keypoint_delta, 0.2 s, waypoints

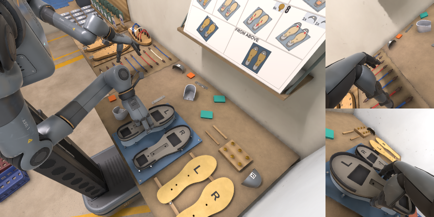R -117 615 399, 0 100 1, 55 1 -83, 62, tips 16 8 124, 27 87 125, 6 86 124, -13 42 56. L -213 545 767, 0 100 -1, -86 -1 -51, 96, tips 17 13 122, 29 -106 123, 6 -107 125, -18 -107 121. Base. Camera 1529, -5 79 60, 100 6 0

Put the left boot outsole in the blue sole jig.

R497504499515501490499500515t506544489i498477497m500477495r500501500 L500500500 B500500500
